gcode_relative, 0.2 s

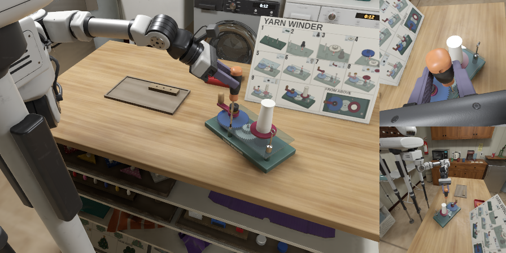R 629 -292 1046, 28 -76 -58, -94 -35 0, 33. Base. Camera -60 -451 1470, 71 29 -64, 37 -93 -1

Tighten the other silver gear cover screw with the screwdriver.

G91 G1 X-0.1 Y-0.5 Z-3.6 A0.0 B0.0 C0.0 S0.2
